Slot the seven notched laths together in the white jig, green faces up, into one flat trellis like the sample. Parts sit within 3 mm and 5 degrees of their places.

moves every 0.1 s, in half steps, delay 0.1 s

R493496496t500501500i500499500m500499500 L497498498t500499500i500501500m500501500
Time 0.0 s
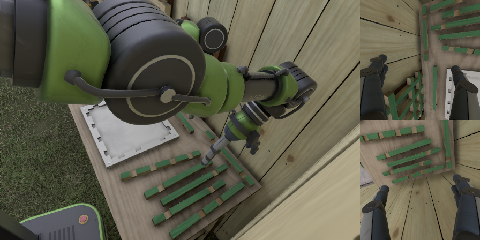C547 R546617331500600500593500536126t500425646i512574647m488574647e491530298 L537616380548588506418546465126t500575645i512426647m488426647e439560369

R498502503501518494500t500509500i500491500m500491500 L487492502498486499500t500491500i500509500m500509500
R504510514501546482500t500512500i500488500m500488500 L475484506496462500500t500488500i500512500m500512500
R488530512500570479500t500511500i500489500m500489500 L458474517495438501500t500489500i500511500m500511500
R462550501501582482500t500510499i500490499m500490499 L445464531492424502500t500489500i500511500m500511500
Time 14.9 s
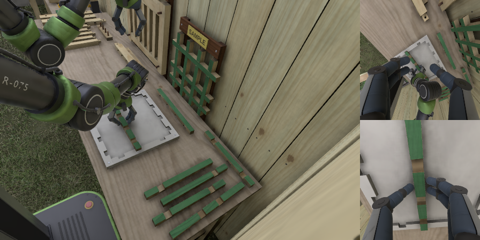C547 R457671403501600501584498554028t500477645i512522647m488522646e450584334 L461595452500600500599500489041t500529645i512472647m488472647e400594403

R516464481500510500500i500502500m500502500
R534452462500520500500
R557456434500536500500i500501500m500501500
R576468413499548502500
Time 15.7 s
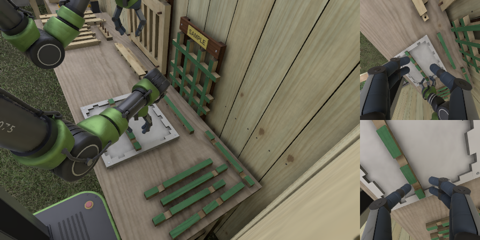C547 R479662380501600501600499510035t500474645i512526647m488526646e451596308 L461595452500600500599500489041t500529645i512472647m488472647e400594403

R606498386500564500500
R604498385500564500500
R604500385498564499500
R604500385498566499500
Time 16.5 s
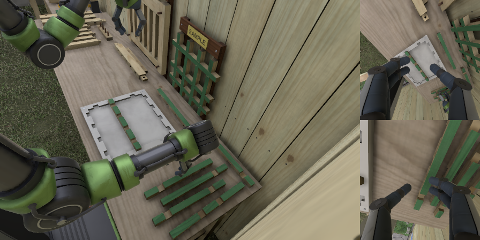C547 R515662341500600500577501437035t500474645i512526647m488526646e452599290 L461595452500600500599500489041t500529645i512472647m488472647e400594403

R593512399498558499500
R580522415498548499500
R556526440498534499500
R533524464499520497500
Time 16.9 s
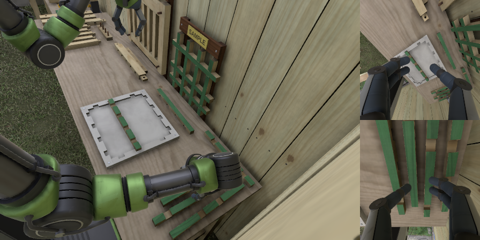C547 R529665327499600500557501418035t500474645i512526647m488526646e456599288 L461595452500600500599500489041t500529645i512472647m488472647e400594403

R515516483499510497500
hold
hold
hold
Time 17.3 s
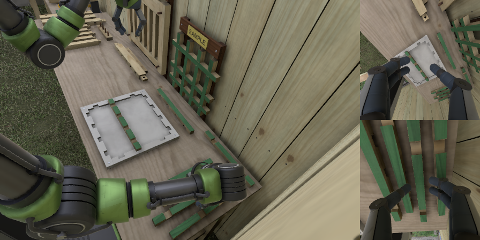C547 R532668324500600500551500414035t500474645i512526647m488526646e458598287 L461595452500600500599500489041t500529645i512472647m488472647e400594403

hold
hold
hold
R497498501
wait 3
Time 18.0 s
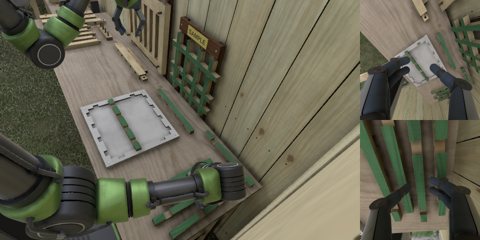C547 R531667324500600500551500414035t500474645i512526647m488526646e458598287 L461595452500600500599500489041t500529645i512472647m488472647e400594403

R500516500t500504500i500496500m500496500
R499530502t500511500i500488500m500489500
R497540501t500505499i500496499m500496499
R498538499t500501500i500498500m500498500
R498526499t500504500i500496500m500495500
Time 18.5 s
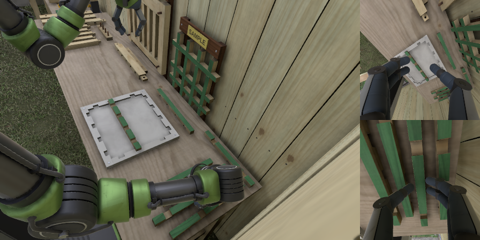C547 R532672324500600500551500414021t500481645i512519647m488519646e458598287 L461595452500600500599500489041t500529645i512472647m488472647e400594403

Rt500503501i500496501m500496501
R498502499t500504500i500495500m500496500
Rt500504498i500496498m500496498
Rt500513494i500491496m500491496
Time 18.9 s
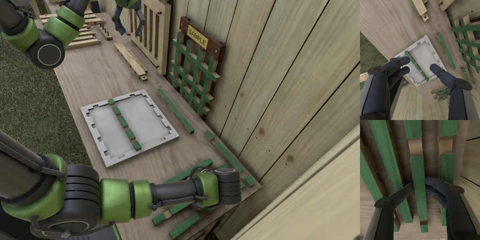C547 R532675324500600500551500414019t500481646i512517647m488518647e459598288 L461595452500600500599500489041t500529645i512472647m488472647e400594403

R498498499t500520491i500485494m500485494
R498490499t500520491i500485494m500485494
R497476501i500484494m500484494
R493456505
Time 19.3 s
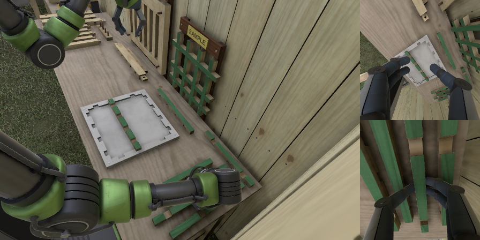C547 R531674324500600500551500414016t500484644i512517646m488517646e459598288 L461595452500600500599500489041t500529645i512472647m488472647e400594403

R484440516t500518492
R467440541
R446448568499500502500
R426466596
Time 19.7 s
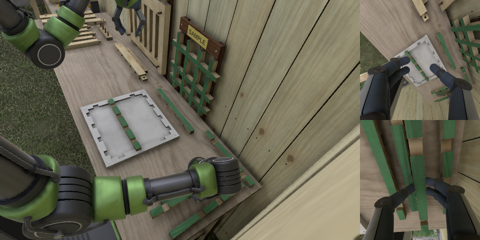C547 R528665328500600500551500414016t500484644i512517646m488517646e456599287 L461595452500600500599500489041t500529645i512472647m488472647e400594403

R413482614499498502500
R406492621497498501500
R402498624
R401498625
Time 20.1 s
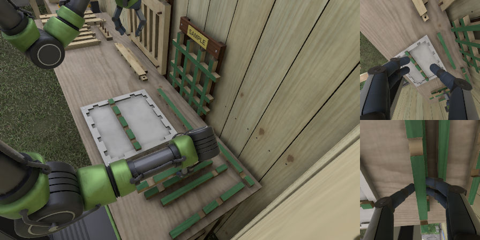C547 R514662348500600498552498415016t500484644i512517646m488517646e449600289 L461595452500600500599500489041t500529645i512472647m488472647e400594403

R401500625
R401498625501500503500
R401498625499500502500
R403498626
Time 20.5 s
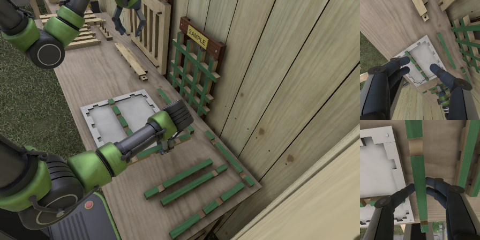C547 R497662369499600497552498415016t500484644i512517646m488517646e447600293 L461595452500600500599500489041t500529645i512472647m488472647e400594403

R403500626
R404500625501498503500
R403498626
R403496626499498502500
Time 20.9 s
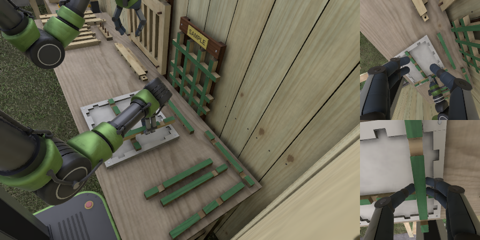C547 R481662391499600496552497415016t500484644i512517646m488517646e448598302 L461595452500600500599500489041t500529645i512472647m488472647e400594403

R403496626
R402498624
R403498622500500500500
R409498616499500502500
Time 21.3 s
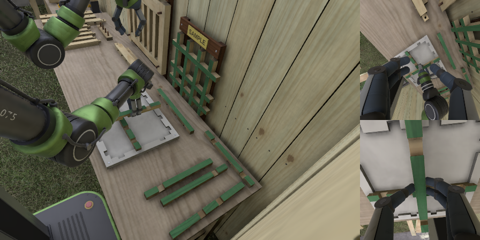C547 R464662413498600494553496415016t500484644i512517646m488517646e448593318 L461595452500600500599500489041t500529645i512472647m488472647e400594403

R417496607
R437500581
R455506553
R478510526
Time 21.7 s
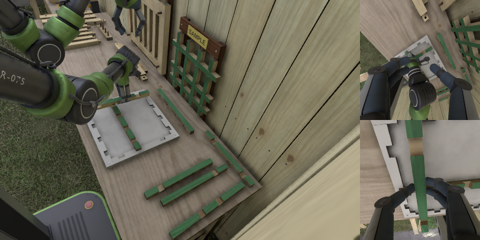C547 R451663431498600493553496415016t500484644i512517646m488517646e446583337 L461595452500600500599500489041t500529645i512472647m488472647e400594403

R490510508
R497510501
R499510497
hold
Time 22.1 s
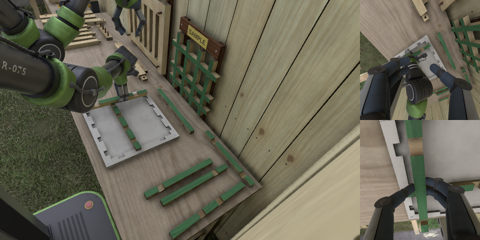C547 R449665433498600494553496415016t500484644i512517646m488517646e446579342 L461595452500600500599500489041t500529645i512472647m488472647e400594403

hold
R499498497
hold
hold
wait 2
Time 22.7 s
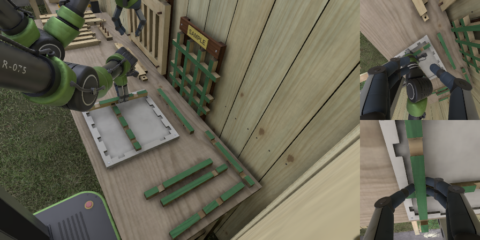C547 R449666434498600494553496415016t500484644i512517646m488517646e446578342 L461595452500600500599500489041t500529645i512472647m488472647e400594403

R500496496
Rt500517493i500483493m500483493
hold
R500498496
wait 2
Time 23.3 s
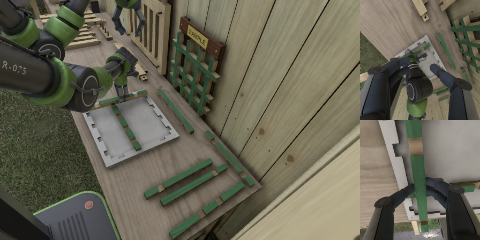C547 R449666433498600494553496415016t500484644i512517646m488517646e446579342 L461595452500600500599500489041t500529645i512472647m488472647e400594403

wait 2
R499502495
R499506495
R499510495
R499510497
R499510497
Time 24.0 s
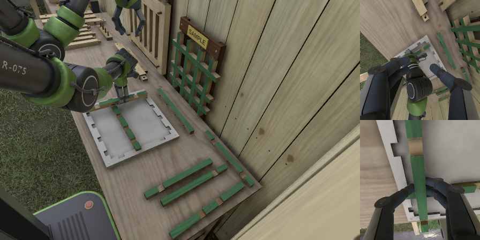C547 R449667433498600494553496415016t500484644i512517646m488517646e446578342 L461595452500600500599500489041t500529645i512472647m488472647e400594403

R499512497
R499512497
R501510498
R503504499
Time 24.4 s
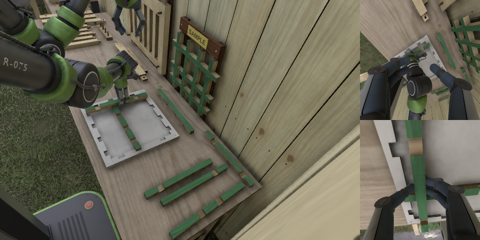C547 R449669433498600494553496415016t500484644i512517646m488517646e446577344 L461595452500600500599500489041t500529645i512472647m488472647e400594403

R503502499
R501504498502500497500
R499508497
R499508497503500495500
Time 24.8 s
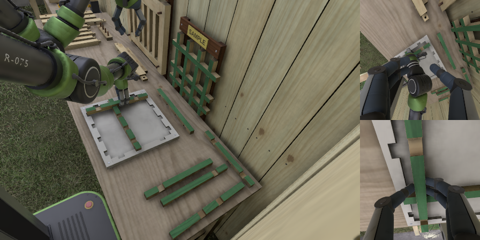C547 R450671433498600494553496415016t500484644i512517646m488517646e447575345 L461595452500600500599500489041t500529645i512472647m488472647e400594403

R500508496503500495500
R500508496
hold
R500500496501500498500
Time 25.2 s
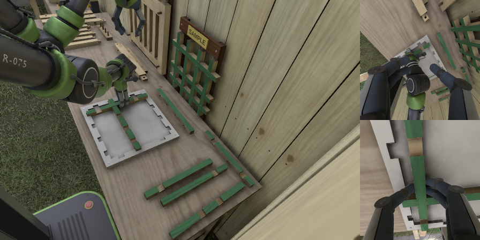C547 R450673433501600496553496415016t500483644i512517646m488517646e446576345 L461595452500600500599500489041t500529645i512472647m488472647e400594403

R500496496
hold
hold
hold
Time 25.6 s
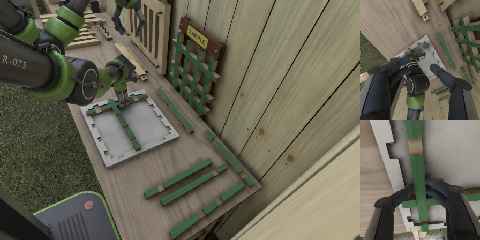C547 R450673433501600496553496415016t500483644i512517646m488517646e446576344 L461595452500600500599500489041t500529645i512472647m488472647e400594403

R500496496t500513495i500487495m500487495
R500494496t500504499i500496499m500496499
Rt500499500i500501500m500501500
R500494496t500498500i500502500m500502500
R499494497t500498500i500504500m500504500
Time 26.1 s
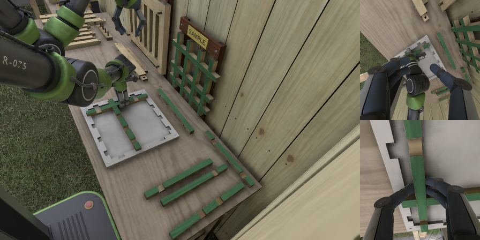C547 R450673433501600496553496415018t500482645i512517646m488517646e445577344 L461595452500600500599500489041t500529645i512472647m488472647e400594403

R499492497t500497500i500504500m500504500
R499486497499496502500t500495500i500505500m500505500
R503476495500492504500i500504500m500504500
R514460492498478503500
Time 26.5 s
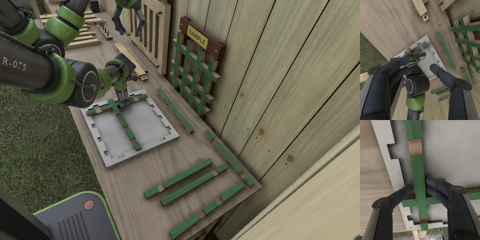C547 R450672433501600496553496416026t500478645i512521646m488521646e445577344 L461595452500600500599500489041t500529645i512472647m488472647e400594403

R530450485497462501500
R550452474496442495500i500501500
R568466459494426490500
R582480446496410486500
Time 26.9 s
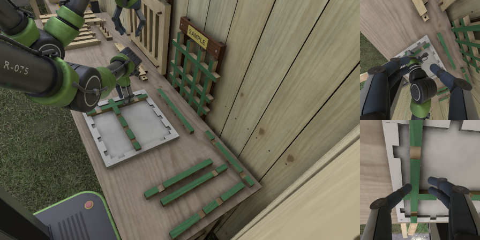C547 R456664430503600494573494432032t500475645i512524646m488524646e449578342 L461595452500600500599500489041t500529645i512472647m488472647e400594403

R591490440499398486500
R596496435502388485500
R597498436505380487500
R599498437509376489500t500499501
